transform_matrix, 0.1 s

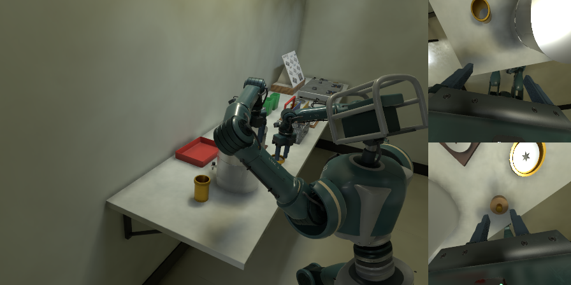R 487 -173 891, -1 0 -100, -6 -100 0, 44. L 380 171 1094, 0 0 -100, 0 -100 0, 110. Base. Camera -334 888 1574, 71 -56 -44, -59 -80 6
right matrix: 0.998 -0.062 -0.006 0.487 -0.062 -0.998 -0.002 -0.173 -0.005 0.003 -1.000 0.891; gripper: 0.044
left matrix: 1.000 0.001 0.000 0.380 0.001 -1.000 -0.001 0.171 0.000 0.001 -1.000 1.094; gripper: 0.110
base: 0.000 0.000 0.000

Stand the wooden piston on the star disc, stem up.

right matrix: 0.998 -0.062 -0.004 0.488 -0.062 -0.998 -0.002 -0.173 -0.004 0.002 -1.000 0.863
